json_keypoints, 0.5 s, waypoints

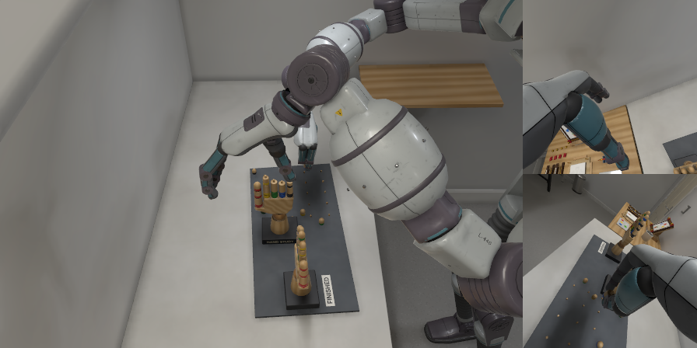R 608 -229 185, 1 0 -100, 18 98 0, 2, tips 22 43 153, 24 75 155, 9 56 79. L 805 205 570, 0 0 -100, -100 0 0, 119, tips 22 14 152, 30 -130 154, 6 -130 154. Base. Camera 841 861 1215, -6 -72 -69, -99 14 -5
{"right": {"points": [606.3, -229.3, 304.8, 605.6, -239.8, 184.8, 609.5, -218.4, 184.8], "thumb": [21.5, 42.9, 153.0], "index": [24.4, 74.7, 154.9], "middle": [9.0, 55.5, 79.3]}, "left": {"points": [804.3, 203.9, 689.7, 735.2, 204.7, 569.5, 874.2, 204.4, 570.0], "thumb": [21.6, 13.6, 151.9], "index": [29.9, -129.6, 153.6], "middle": [5.8, -130.1, 154.5]}, "base": [0.0, 0.0, 0.000]}

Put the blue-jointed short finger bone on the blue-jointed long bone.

{"right": {"points": [681.4, -165.0, 384.1, 680.6, -174.6, 264.1, 684.1, -154.9, 264.2], "thumb": [23.8, 54.6, 149.7], "index": [26.0, 63.2, 151.5], "middle": [9.0, 55.7, 79.1]}, "left": {"points": [804.4, 204.5, 689.2, 735.2, 205.1, 569.0, 874.2, 204.8, 569.3]}, "base": [-0.2, 0.0, 0.000]}
